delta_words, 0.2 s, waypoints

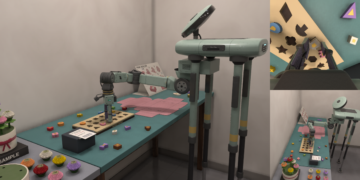R -167 480 1411, 0 100 0, 27 0 -96, 37. Base. Camera 1331, 0 22 98, 100 2 0

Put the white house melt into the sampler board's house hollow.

R down 6 close 5 B500500500
